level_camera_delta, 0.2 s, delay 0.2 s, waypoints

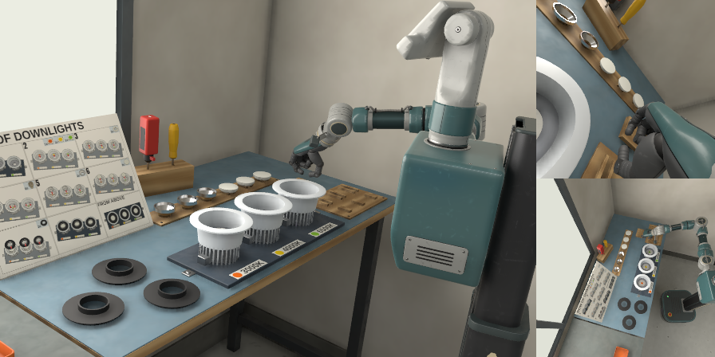R 167 581 1708, 15 97 17, -81 2 59, 7, tips 17 31 107, 18 63 108, 7 43 74, -10 40 66, -22 39 59. Base. Camera 664, 3 33 94, 100 -9 0

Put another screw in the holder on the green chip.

R520540600499510503501t500501500i500500500m500500500r500500500l500500500 B500500500
